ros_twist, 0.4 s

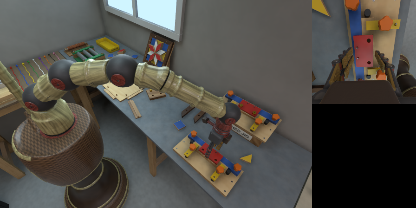R 476 -664 76, 1 0 -100, -100 8 -1, 65. Base. Camera -9 -743 820, 51 48 -71, 68 -74 -1

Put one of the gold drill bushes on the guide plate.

twist: {linear: {x: 0.023, y: 0.082, z: 0.099}, angular: {x: 0.00, y: 0.00, z: 0.04}}
gripper: {position: 0.028}
cmd_vel: {linear: {x: 0.000, y: 0.000}, angular: {z: 0.000}}
